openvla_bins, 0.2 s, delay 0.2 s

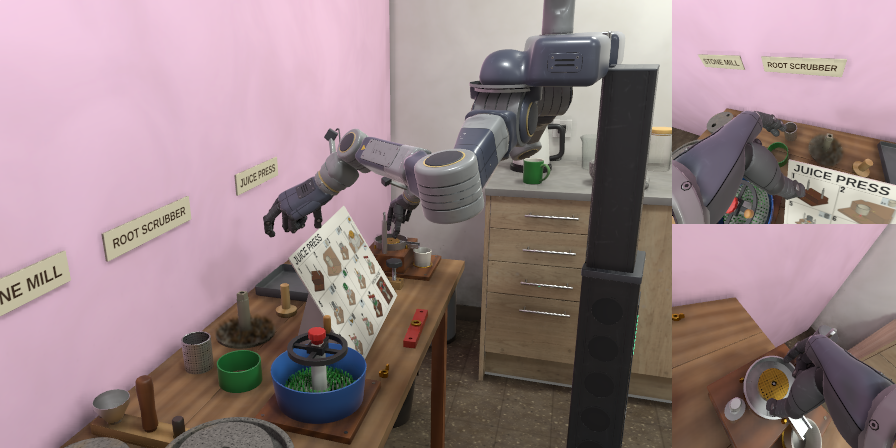R 179 20 1916, -23 94 25, -17 -29 94, 42, tips 15 8 124, 15 86 125, 6 44 74, -10 40 66, -22 39 59. L -88 4 1278, -10 68 72, 96 -11 25, 86, tips 15 4 124, 24 -97 126, 6 -97 126, -10 -40 66, -21 -39 59. Base. Camera 725, -4 -95 -30

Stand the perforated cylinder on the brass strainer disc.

128 105 121 128 132 136 60 128 130 128 128 125 128 128 128 128 128 128 128 128 128 128 128 128 128 128 128 128 228 128 128 128 128 128 128 128 128 128 128 128 128 128 128 128 128 128 128
